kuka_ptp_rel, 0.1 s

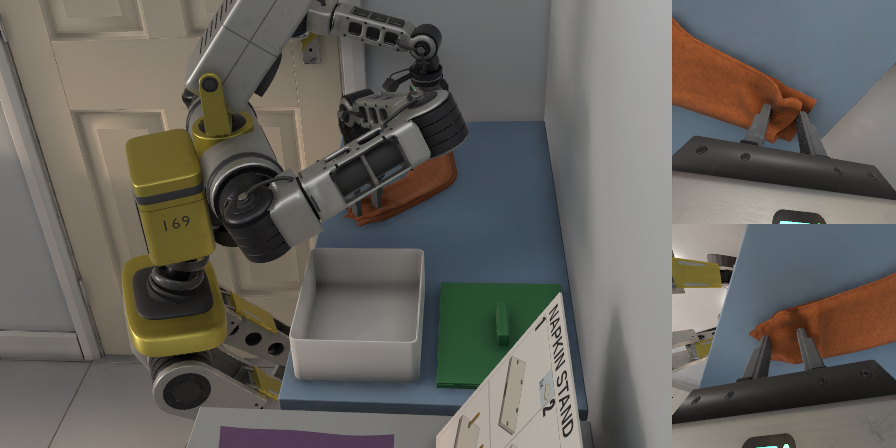R joints 110 1 -105 108 -75 70 -7, 294 64 17, 0 0 -100, 95 32 0, 36. L joints 111 46 -122 84 -73 76 -154, 506 290 17, 0 0 -100, 10 99 0, 36. Torso joints 266. Base. Camera -84 -1292 936, 19 81 -56, 96 -28 -8

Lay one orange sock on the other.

R: PTP_REL {A1 0.61, A2 0.18, A3 0.81, A4 0.25, A5 0.67, A6 0.57, A7 0.18}
R: GRIP(45.2)
L: PTP_REL {A1 0.67, A2 0.21, A3 0.28, A4 -0.07, A5 0.22, A6 0.85, A7 -0.28}
L: GRIP(45.4)
